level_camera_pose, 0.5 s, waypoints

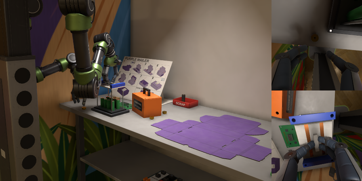R -142 311 1588, -7 99 -8, -70 -10 -70, 6, tips 0 -12 145, 12 11 146, -12 11 146. L -313 428 1590, -1 100 -1, 70 0 -71, 50, tips 0 34 146, 12 -33 147, -12 -33 147. Base. Camera 1285, 0 22 98, 100 -1 0
R465578647493599492430490430006t500500500i500500500m500500500 L422607648499600499570500429050t500500500i500500500m500500500 B500500500

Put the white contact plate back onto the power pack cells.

R465580646494599491429489431000t500518491i500483492m500485493 Lt500501500
